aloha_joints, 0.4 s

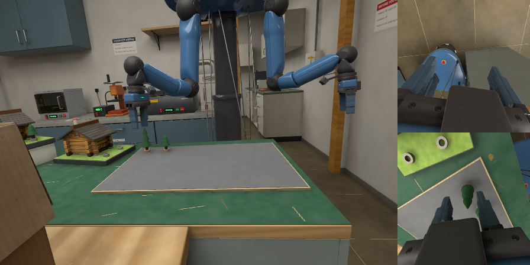R joints 45 0 115 0 -112 77, 327 -466 122, 3 -4 -100, -84 54 -4, 45. L joints 35 -5 118 0 -108 27, 352 406 110, 7 5 -100, 88 -47 4, 94. Torso joints 843. Base. Camera 1175 -316 271, -97 9 -23, 11 99 -7
[0.610, -0.086, 2.059, -0.001, -1.888, 0.473, 1.00, 0.789, 0.005, 2.003, -0.008, -1.962, 1.351, 0.47, 0.843, 0.000, 0.000, 0.000]

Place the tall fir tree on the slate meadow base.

[0.611, -0.086, 2.059, 0.000, -1.888, 0.472, 1.00, 0.748, -0.001, 1.980, 0.000, -1.965, 1.388, 0.47, 0.843, 0.000, 0.000, 0.000]
